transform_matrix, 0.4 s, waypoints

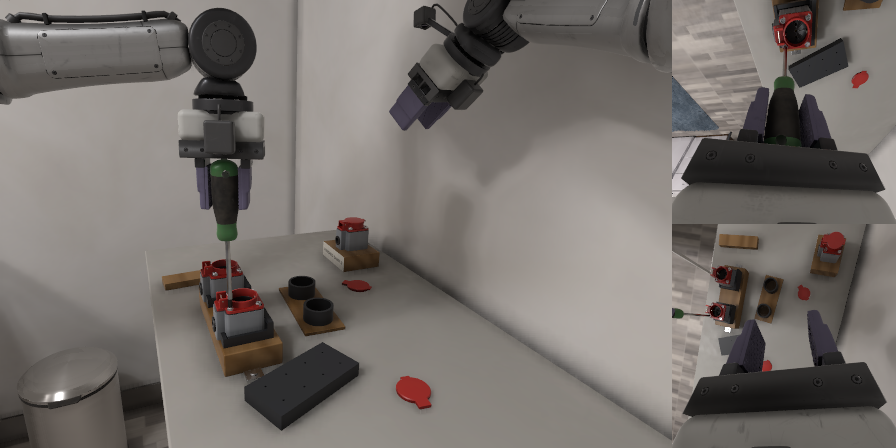R 291 -173 346, 29 60 -74, 91 -42 1, 50. L 81 18 242, -6 -3 -100, 44 -90 0, 34. Base. Camera -353 -271 372, 91 30 -30, 33 -94 4
right matrix: 0.311 0.906 0.287 0.291 0.676 -0.423 0.603 -0.173 0.668 0.006 -0.744 0.346; gripper: 0.050
left matrix: 0.896 0.441 -0.056 0.081 0.440 -0.898 -0.027 0.018 -0.062 -0.001 -0.998 0.242; gripper: 0.034
base: 0.000 0.000 0.000

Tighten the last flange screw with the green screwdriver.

right matrix: 0.312 0.906 0.286 0.291 0.676 -0.423 0.603 -0.173 0.668 0.006 -0.744 0.346
left matrix: 0.988 -0.138 -0.062 0.080 -0.138 -0.990 0.010 0.019 -0.063 -0.001 -0.998 0.242; gripper: 0.000
